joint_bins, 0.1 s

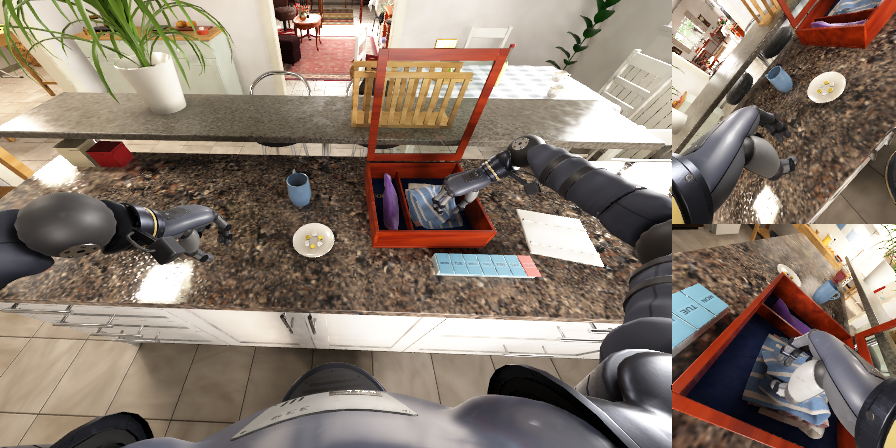R joints 69 62 -77 67 123 -77 -87, 538 -384 49, 0 4 -100, 10 99 4, 30, tips 15 24 124, 24 69 126, 7 70 126, -10 40 66, -22 39 60. L joints 87 78 -85 142 66 -63 43, 398 216 154, 0 0 -100, -90 44 0, 30, tips 15 -24 124, 24 -69 125, 7 -69 125, -10 -40 66, -22 -39 60. Torso joints 753. Base. Head -6 52. Camera 125 -7 548, 62 -6 -78, -10 -100 0

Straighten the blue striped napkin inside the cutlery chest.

128 128 128 128 128 128 128 81 128 128 128 128 128 128 128 128 128 128 128 128 128 128 128 128 129 128 128 128 128 128 79 128 128 128 128 128 128 128 128 128 128 128 128 128 128 128 128 128 128 128 128 128
